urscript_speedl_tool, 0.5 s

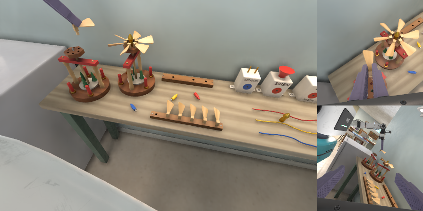R 360 202 41, -87 7 48, 41 -43 80, 128. L -279 173 529, 37 83 41, 76 -1 -66, 11. Base. Head 24 49. Camera 466, 0 75 66, 100 0 0

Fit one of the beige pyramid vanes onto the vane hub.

speedl(in_tool([0.000, 0.000, 0.000, 0.00, 0.00, 0.00]), a=5) # right
rq_move(0) # right
speedl(in_tool([-0.045, -0.031, 0.061, -0.03, -0.01, 0.04]), a=5) # left
rq_move(254) # left
set_base([0.000, 0.000, 0.000])
set_head([0.00, 0.00])
